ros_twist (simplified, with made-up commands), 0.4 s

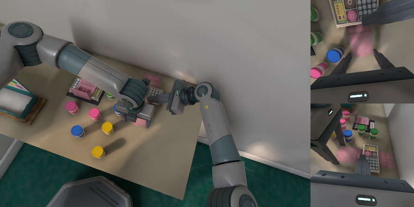R 664 7 842, -21 72 -66, 96 28 0, 0. L 556 6 812, 0 0 -100, 28 -96 0, 88. Base. Camera 356 -167 1566, 38 18 -91, 54 -84 6

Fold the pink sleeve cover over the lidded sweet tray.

right_twist: {linear: {x: 0.000, y: 0.000, z: 0.000}, angular: {x: 0.00, y: 0.00, z: 0.00}}
right_gripper: {position: 0.000}
left_twist: {linear: {x: -0.001, y: 0.000, z: 0.001}, angular: {x: 0.00, y: 0.00, z: 0.00}}
left_gripper: {position: 0.082}
cmd_vel: {linear: {x: 0.000, y: 0.000}, angular: {z: 0.000}}
